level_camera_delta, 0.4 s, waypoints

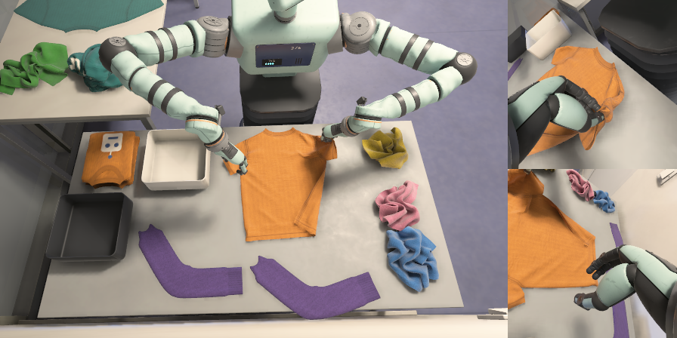R -85 822 403, -15 98 9, 82 17 -54, 36, tips 12 15 104, 18 64 105, 3 64 106. L 242 940 559, 18 96 20, 98 -19 2, 0, tips 14 -35 103, 17 -47 105, 3 -45 104. Base. Camera 1797, -3 91 42, 100 3 0

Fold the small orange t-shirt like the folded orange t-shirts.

R499501499500500500501t500500500i500500500m500499500 L459503493497501493500t501489495i500508497m501502499 B500500500
